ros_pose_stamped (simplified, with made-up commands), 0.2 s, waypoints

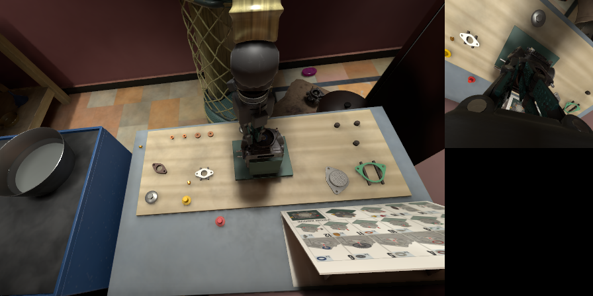R 598 -593 180, 0 0 -100, 50 87 0, 13. Camera 785 -843 670, -39 29 -87, 74 67 -10
pose: {position: {x: 0.5983, y: -0.5932, z: 0.1800}, orientation: {x: -0.257, y: -0.966, z: 0.001, w: 0.001}}
gripper: {position: 0.0130}

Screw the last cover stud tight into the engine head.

pose: {position: {x: 0.5994, y: -0.5885, z: 0.1795}, orientation: {x: -0.020, y: -1.000, z: 0.001, w: 0.000}}
